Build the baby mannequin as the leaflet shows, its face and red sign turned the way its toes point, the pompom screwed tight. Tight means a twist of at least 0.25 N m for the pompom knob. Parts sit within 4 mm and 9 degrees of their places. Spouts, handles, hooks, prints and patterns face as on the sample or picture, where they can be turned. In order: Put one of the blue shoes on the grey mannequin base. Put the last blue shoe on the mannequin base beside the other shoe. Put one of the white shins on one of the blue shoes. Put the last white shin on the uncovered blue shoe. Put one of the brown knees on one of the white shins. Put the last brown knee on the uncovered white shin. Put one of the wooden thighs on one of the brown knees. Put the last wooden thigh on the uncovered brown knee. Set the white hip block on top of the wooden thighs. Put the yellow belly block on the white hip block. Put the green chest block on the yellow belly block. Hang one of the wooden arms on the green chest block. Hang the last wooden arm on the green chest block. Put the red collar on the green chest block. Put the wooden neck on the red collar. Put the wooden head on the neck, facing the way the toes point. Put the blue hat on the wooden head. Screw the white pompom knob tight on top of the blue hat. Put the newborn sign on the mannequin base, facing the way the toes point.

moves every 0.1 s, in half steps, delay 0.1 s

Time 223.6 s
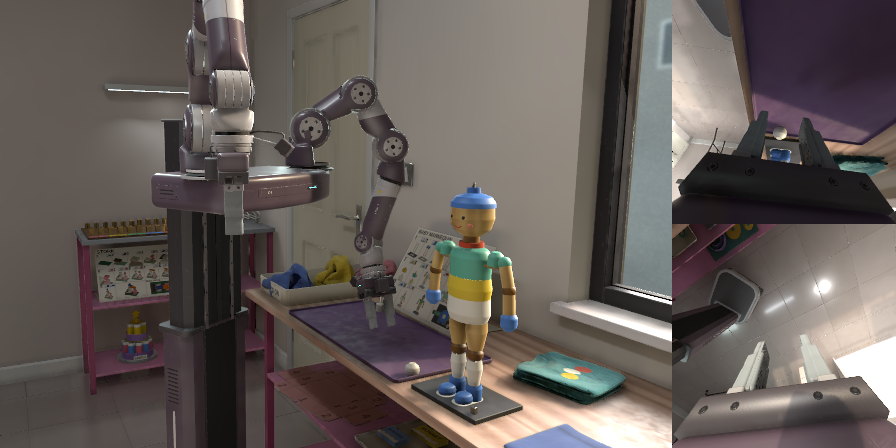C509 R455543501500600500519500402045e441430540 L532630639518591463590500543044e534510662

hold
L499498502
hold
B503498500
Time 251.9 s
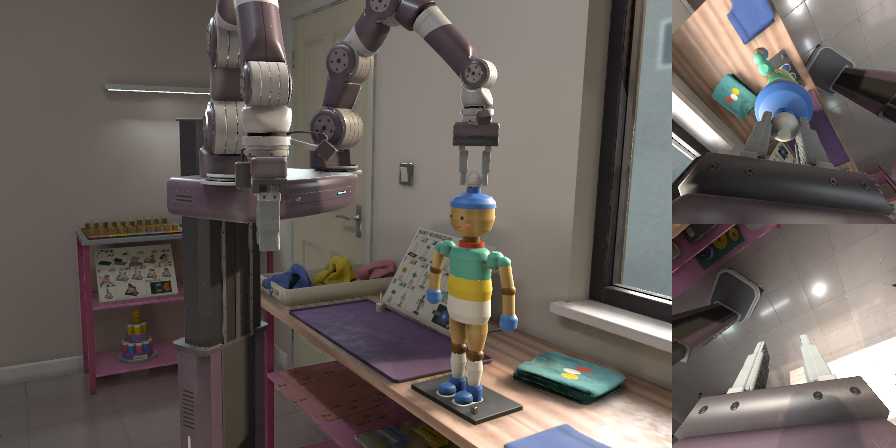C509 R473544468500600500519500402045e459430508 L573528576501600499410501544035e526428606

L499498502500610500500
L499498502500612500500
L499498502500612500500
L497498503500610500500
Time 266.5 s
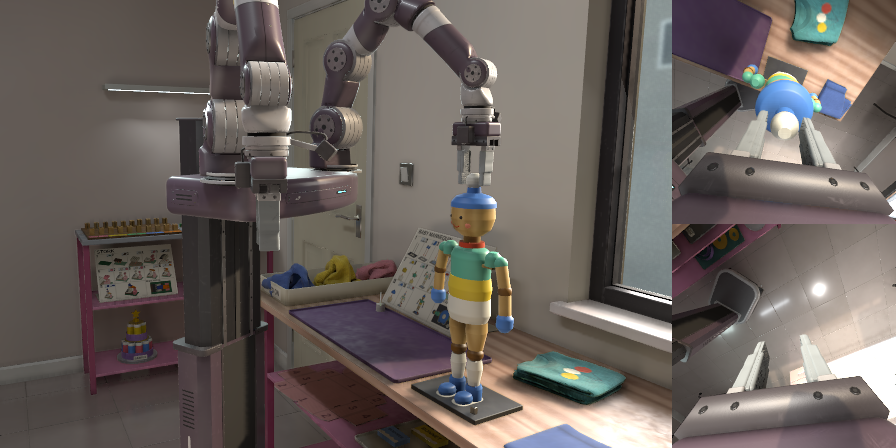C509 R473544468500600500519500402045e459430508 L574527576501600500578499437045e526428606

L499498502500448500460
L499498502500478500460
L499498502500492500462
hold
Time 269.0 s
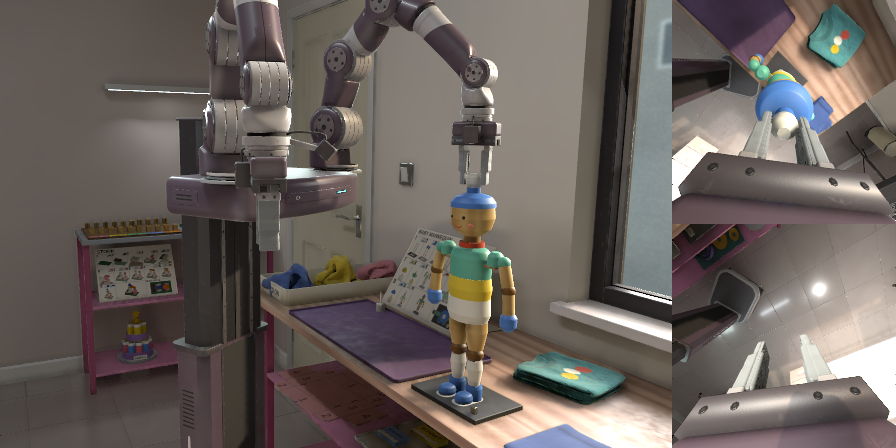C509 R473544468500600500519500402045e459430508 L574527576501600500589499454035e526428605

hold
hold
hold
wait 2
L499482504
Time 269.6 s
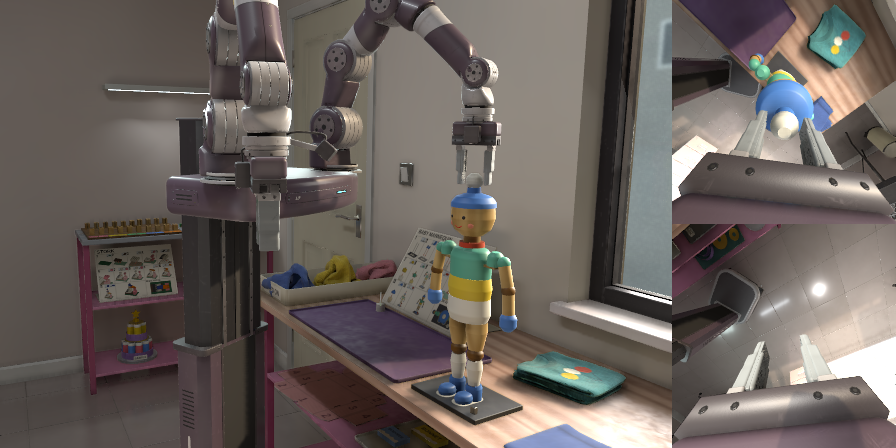C509 R473544468500600500519500402045e459430508 L574527576501600501589500455047e526428605

L498464507
L498450515
L498450532500496500500
L499470568500480500500
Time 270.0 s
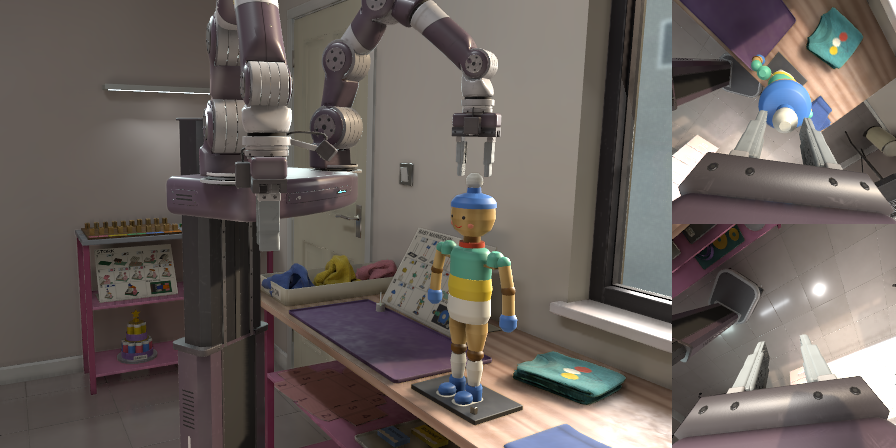C509 R473544468500600500519500402045e459430508 L574520578501600500590499455047e522425609

L498496604501462502517
L497516623501442502500
L494528626501428504500
L490536620503420503500
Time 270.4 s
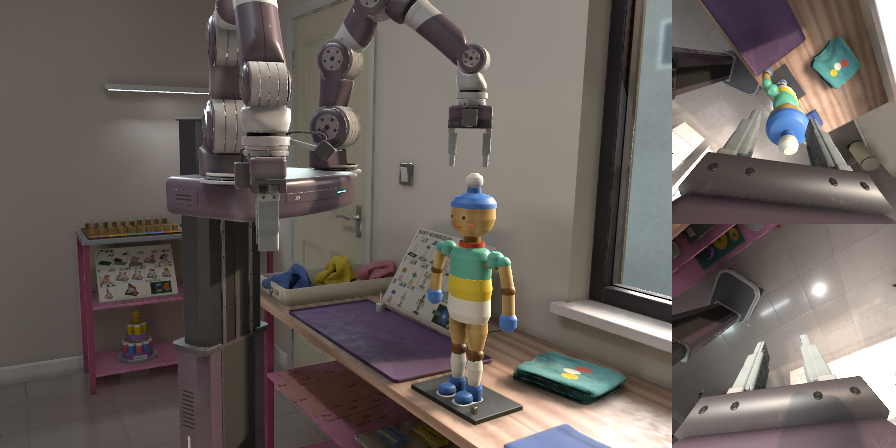C509 R472544468500600500519500402045e459430508 L573520598500600500599500485064e519424617

L491540614505414503500
L490540604505412503500
L488542603505410505500
L487544599507410504500
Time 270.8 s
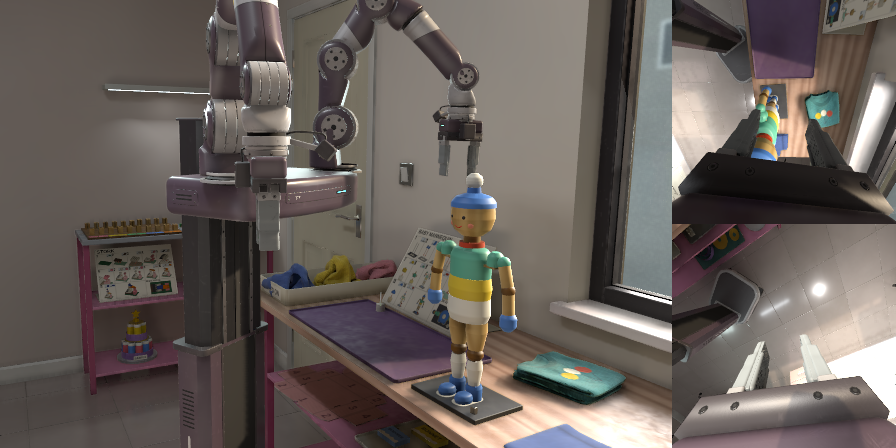C509 R472543468500600500519500402045e459430508 L572528621497600500590503544064e522425624

L486544597507408504500
L485542591509408502500
L485542591509406502500
L484542587509408504500
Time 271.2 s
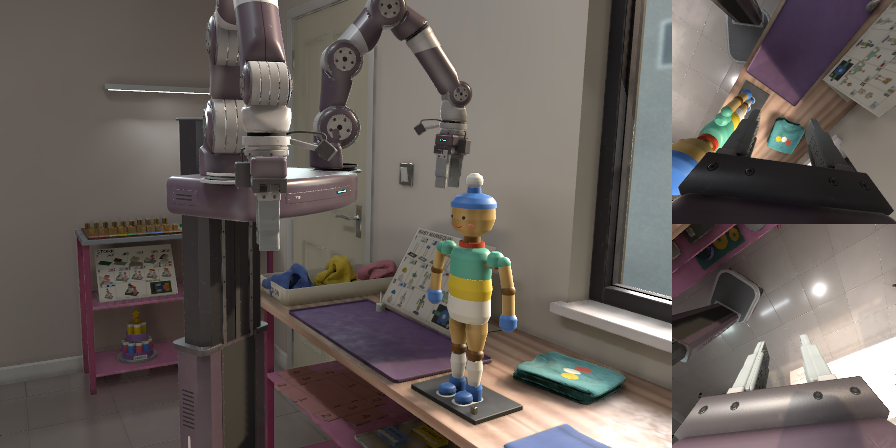C509 R473543468500600500519500402045e459430508 L569537640494600501544502590064e528428631

L484542587509406504500
L481544586511406503500
L483544583511404503500
L480544582513406503500
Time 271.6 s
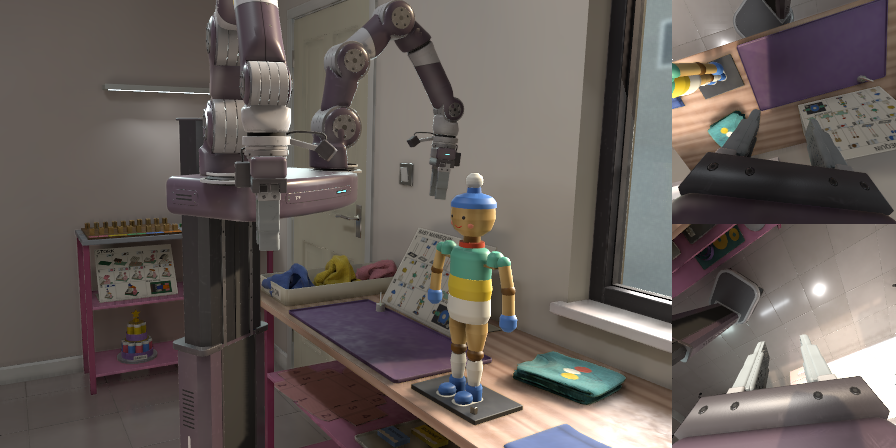C509 R473543468500600500519500402045e459430508 L566545658491600501480497598064e534434641

L480544582513406503500
L480542582513408503500
L480542582513408503500
L478544582515406502500
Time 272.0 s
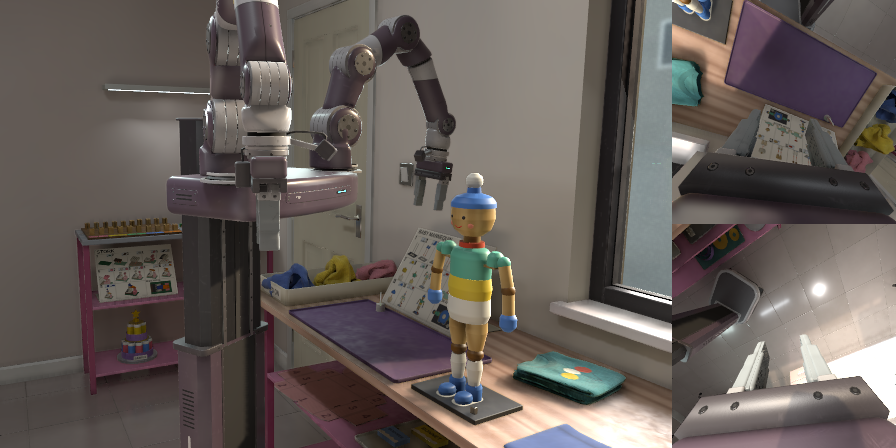C509 R473543468500600500519500402045e459430508 L562554675488599501424490564064e537441653

L476544581515408502500
L476544583516408504500
L475544585518408504500
L473546586518410504500
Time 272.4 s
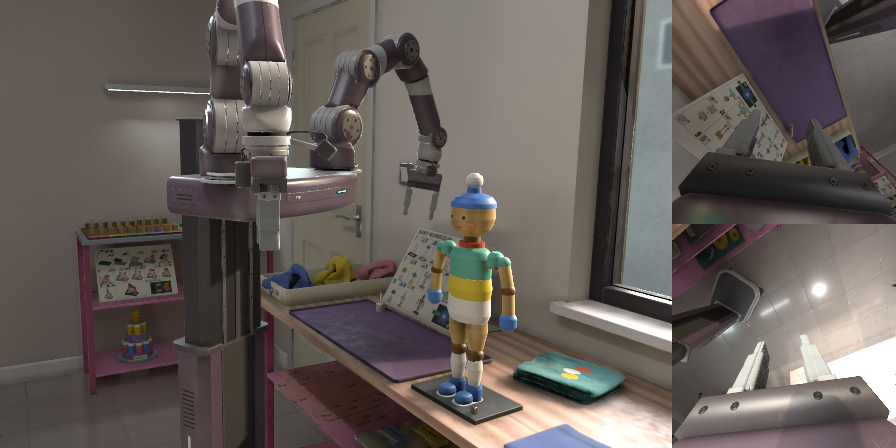C509 R473543468500600500519500402045e459430508 L557563692484599501401484502064e538451665

L471546586519410501500
L470548591519410501500
L469548593519412501500
L465550596519412503500
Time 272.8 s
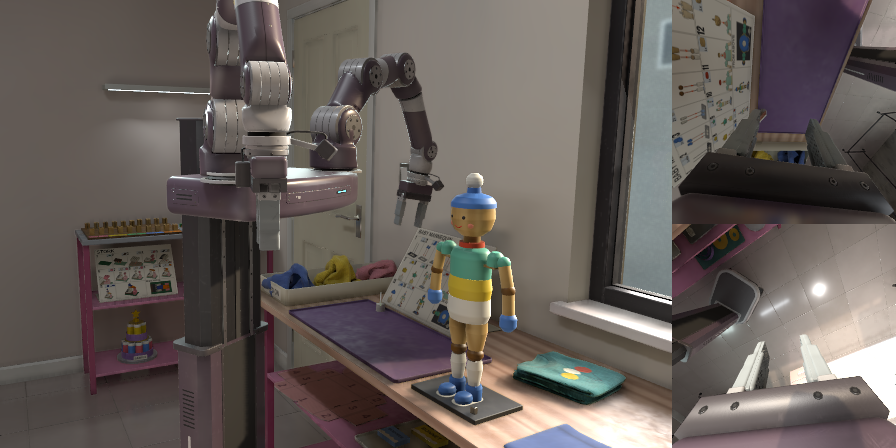C509 R473543469500600500519500402045e459430508 L551573710482598501420486441064e537463677

L462550599519414503500
L459552604519420503500
L458554606519426501500
L460552598516444500500
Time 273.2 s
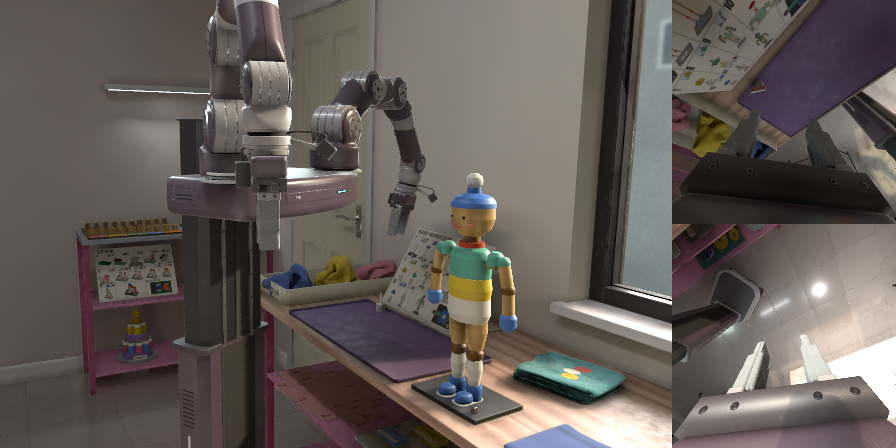C509 R473543469500600500519500402045e459430508 L543583731478598501468494406064e532480689

L462546582513462501500
L471536555509480502500
L483528531504492501500
L495516512
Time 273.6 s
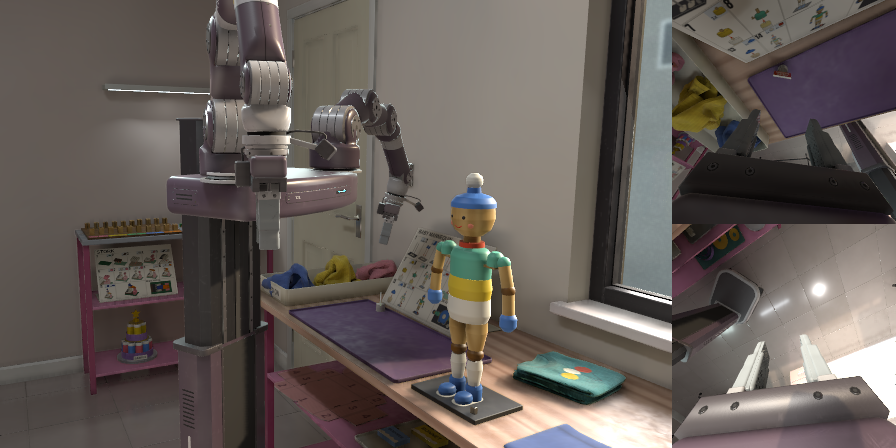C509 R472543469500600500519500402045e459430508 L537592746477597502491500400064e528494695

hold
L500498500
hold
hold
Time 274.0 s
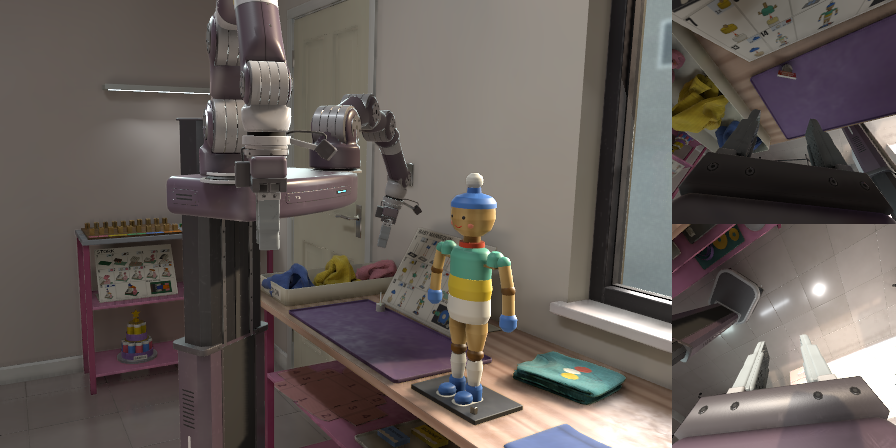C509 R472543469500600500519500402045e459430508 L536593747477597502491500400064e528496695

hold
L501498496
L500498494
hold
hold
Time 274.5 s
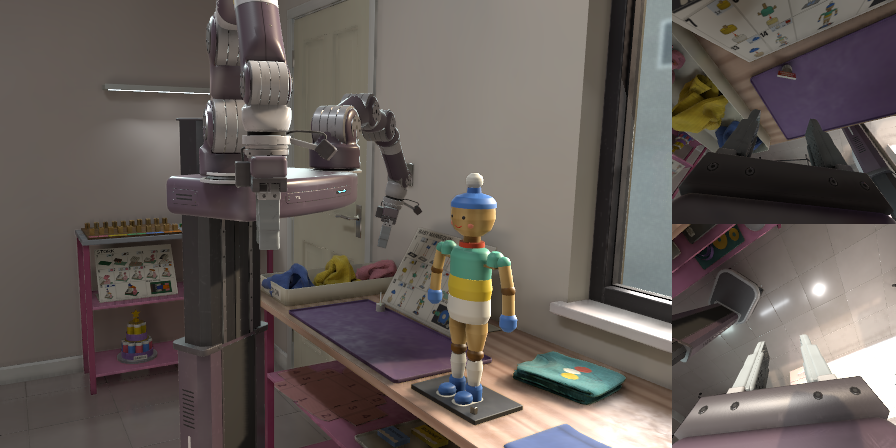C509 R473543469500600500519500402045e459430508 L536593747477597502491500400064e528495695

hold
R499502498 L499500498
R499512498e500512500 L499510498e501510502
R499528498e500528500 L499526498e501524502
R498542499e500542500 L499540496e500540500
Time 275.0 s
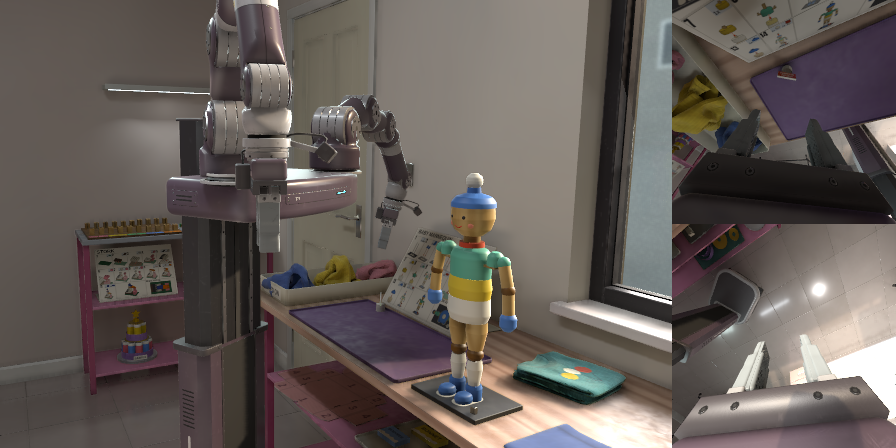C509 R473546469500600500519500402045e459433507 L537596747478597502491500400064e528498695

R499550496e501546496 L499550498e500550500
R499552496e500548494 L499550498e500552500
R499548496e501546496 L497546497e500548500
R499544498e500544500 L498540499e499544498
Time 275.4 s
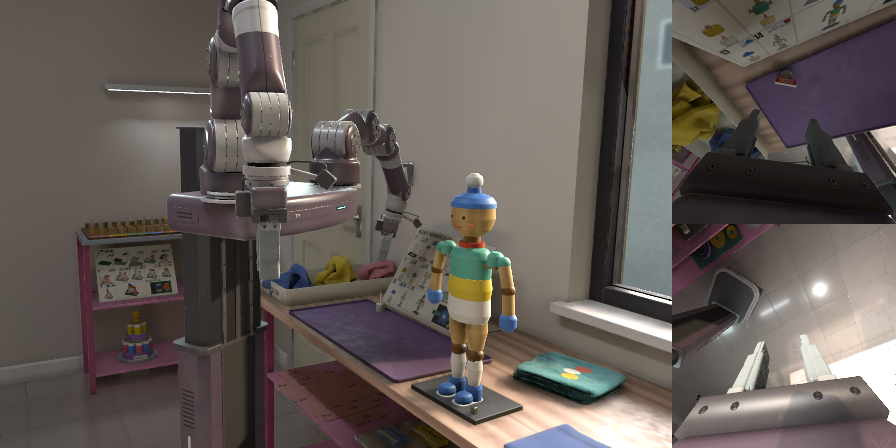C509 R473557469500600500519500402045e459443506 L536607746477597502491500400064e528508695

R498542499e499542502 L500538500e500540500
R498542499e499544502 L499542498e500542500
R499544498e500544500 L499544498e500546500
R499542498e500544500 L499540498e499542498
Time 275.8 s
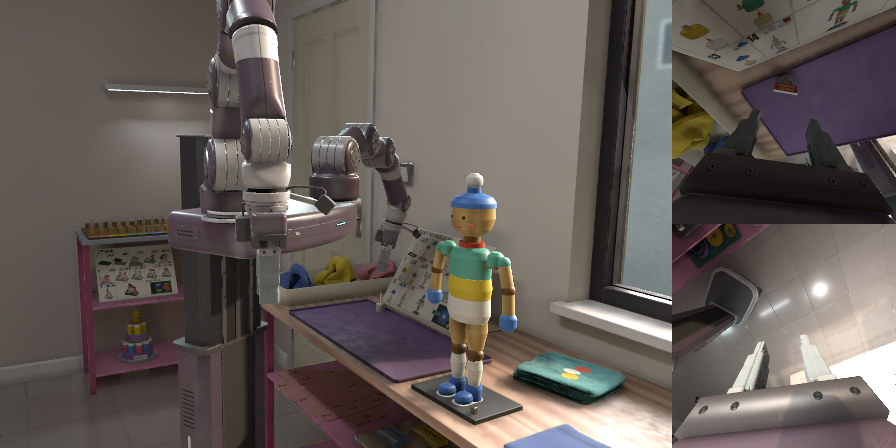C509 R472566469500600500519500402045e459452506 L536616747477597502491500400064e528517695

R499542496e500542500 L499538498e500540500
R499538496e499540504 L499534498e500536500
R499524498e496532509 L498522499e498526499
hold
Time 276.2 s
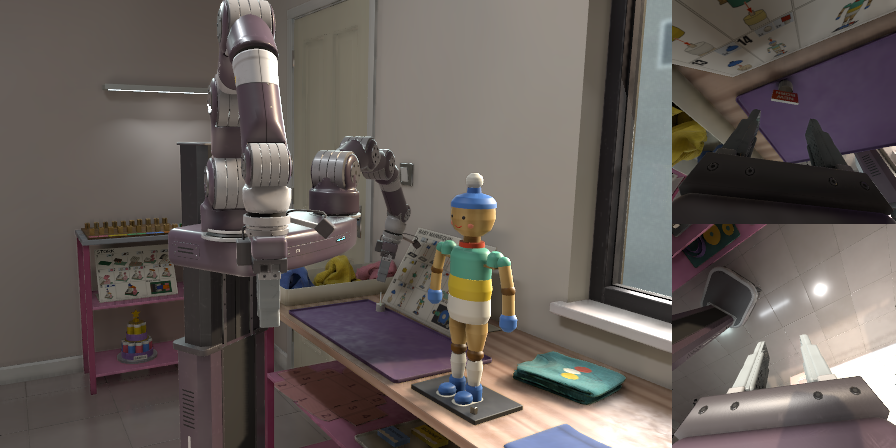C509 R473573469500600500519500402045e459460507 L537623747477597502491500400064e528525695

R498502499
L499498498
hold
hold
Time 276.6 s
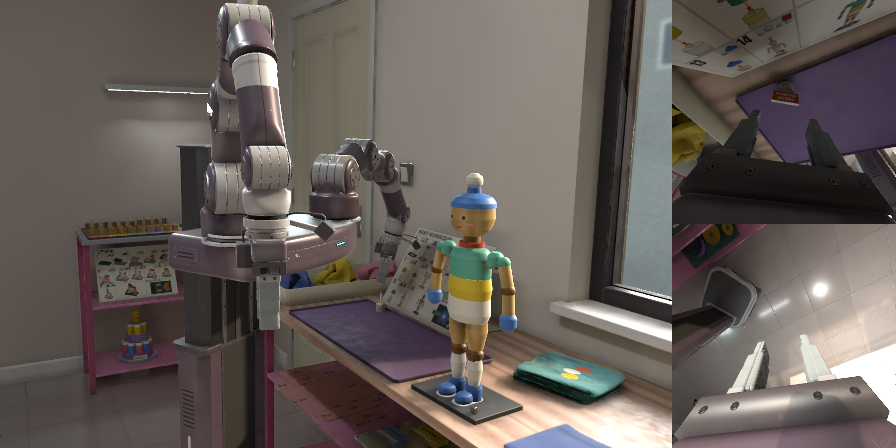C509 R472573469500600500519500402045e459460508 L536623747477597502491500400064e528525695

L499510498
L498522499502500499500
L498524499
L498520499
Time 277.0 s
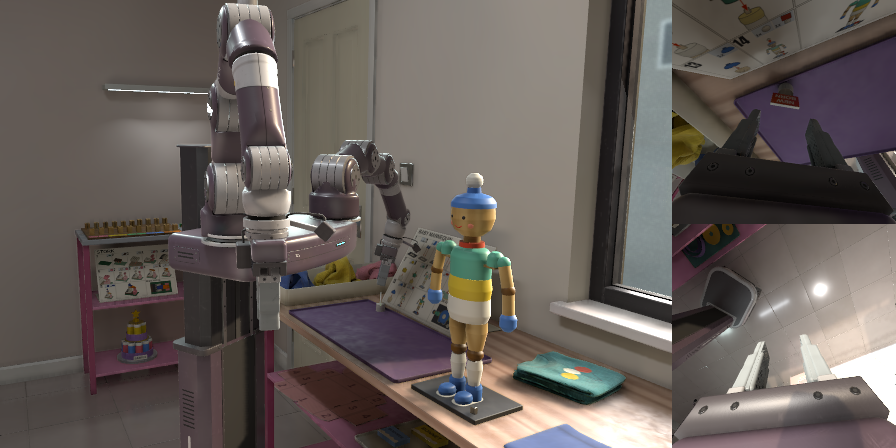C509 R472573469500600500519500402045e459460508 L536627747478597503491501400064e528528695

L499510498
hold
hold
hold
hold
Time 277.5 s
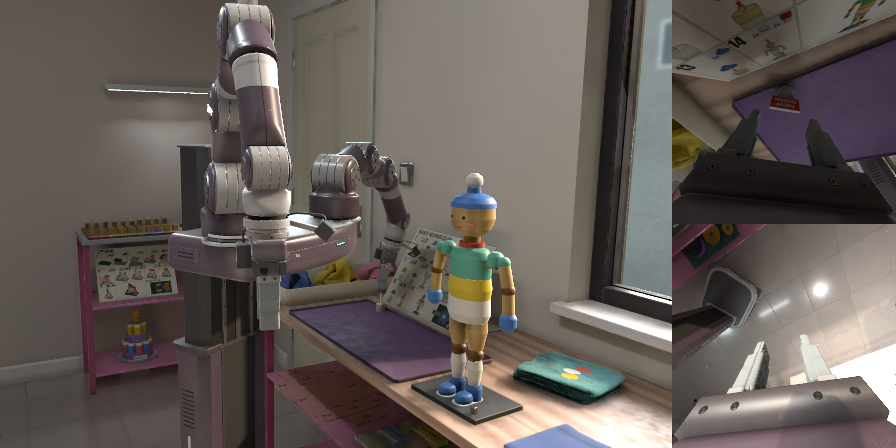C509 R472573469500600500519500402045e459460508 L536628747478597503491501400064e528529695

L498516499499498498500
L498532501
L498544501
L498546501
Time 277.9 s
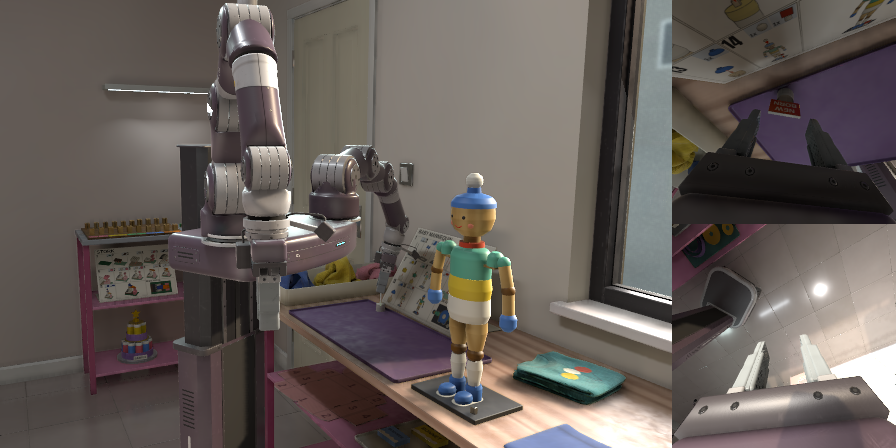C509 R472573469500600500519500402045e459460508 L536634747478598502492501400064e528535695

L497542497
L499526498
L499514498
hold
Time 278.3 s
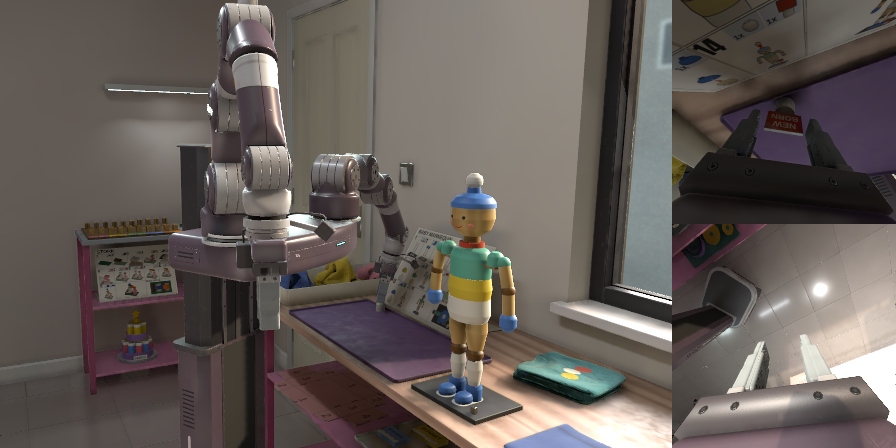C509 R472573469500600500519500402045e459460508 L536641747478598502492501400064e528543695

hold
L499496498500500500460
L499496498500500500460
L499498498500500500460
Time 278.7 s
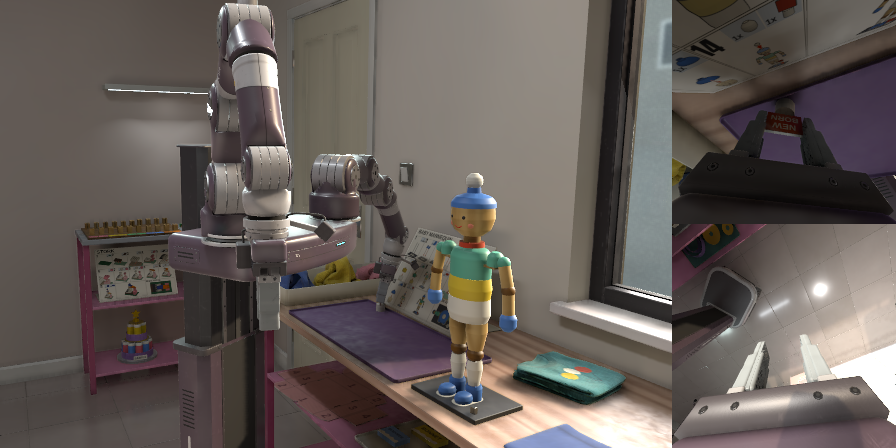C509 R472573469500600500519500402045e459460508 L536641747478598502492501400048e528543695

L499498498500500500490
L499498498502500499490
L499498498502500499490
hold
hold
